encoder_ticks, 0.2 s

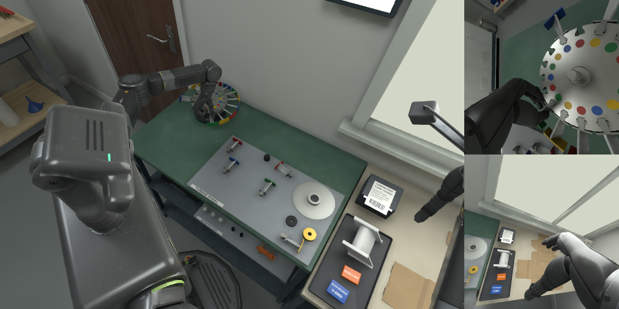R joints 120 45 -71 78 -98 102 -148, 502 -286 541, 0 0 -100, 100 0 0, 96, tips 15 -12 123, 21 106 124, 4 106 125, -13 107 122, -28 104 102. L joints 65 64 -69 66 86 -101 149, 428 504 78, 24 -39 -89, 85 -37 38, 7, tips 15 -36 125, 24 -58 125, 7 -59 126, -10 -43 56, -22 -42 51. Torso joints 341. Base. Camera 101 -289 943, 29 52 -80, 87 -50 -1
3416,2558,1243,2940,930,3213,361,96,15,-12,123,21,106,124,4,106,125,-13,107,122,-28,104,102,2786,2774,1258,2794,3028,894,3747,7,15,-36,125,24,-58,125,7,-59,126,-10,-43,56,-22,-42,51,341,0,0,2048

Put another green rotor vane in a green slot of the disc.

3416,2558,1243,2939,930,3213,361,96,15,-12,123,21,106,124,4,106,125,-13,107,122,-28,104,102,2786,2774,1258,2794,3028,893,3747,16,15,-31,124,24,-62,125,7,-62,125,-10,-43,59,-22,-41,54,341,0,0,2048
